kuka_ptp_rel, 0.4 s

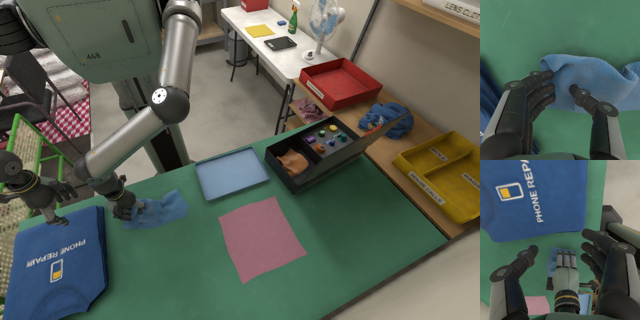R joints 92 61 -109 124 -75 -9 -29, 404 -294 178, 0 0 -100, -100 0 0, 70, tips 0 -45 145, 23 42 147, 0 43 147, -23 43 147. L joints 71 -16 -114 67 -65 -11 71, 401 -148 19, 1 -2 -100, 23 97 -1, 22, tips 0 24 145, 23 -18 147, 0 -16 147, -23 -14 147. Torso joints 834. Base. Camera 863 120 820, -55 21 -81, 36 93 0

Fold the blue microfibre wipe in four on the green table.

R: PTP_REL {A1 0.01, A2 -0.06, A3 0.01, A4 0.00, A5 -0.02, A6 0.00, A7 0.06}
R: GRIP(70.5)
L: PTP_REL {A1 0.01, A2 0.05, A3 0.01, A4 0.06, A5 0.01, A6 -0.01, A7 0.00}
L: GRIP(7.3)
L: SET_thumb({thumb_x 0.0, thumb_y -3.5, thumb_z 0.2})
L: SET_index({index_x 0.0, index_y -1.7, index_z -0.2})
L: SET_middle({middle_x 0.0, middle_y 6.6, middle_z 0.1})
L: SET_ring({ring_x 0.0, ring_y 6.3, ring_z 0.2})
